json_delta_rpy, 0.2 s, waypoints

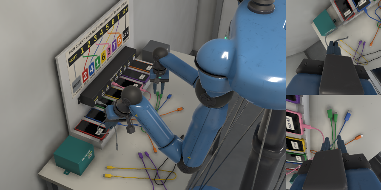R 464 -279 866, 0 1 -100, -90 -43 0, 26. L 468 203 1055, 47 -1 -88, -63 -71 -32, 3. Base. Camera -89 1055 2106, 33 -68 -66, -90 -44 1

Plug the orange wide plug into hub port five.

{"right": {"position": {"x": 5.1, "y": -42.9, "z": -10.7}, "rotation": {"roll": -0.5, "pitch": 0.0, "yaw": -7.7}}, "left": {"position": {"x": -0.1, "y": 0.2, "z": 0.1}, "grip": 0.05}, "base": {"forward": 0.0, "left": -0.1, "turn_left": 0.0}}
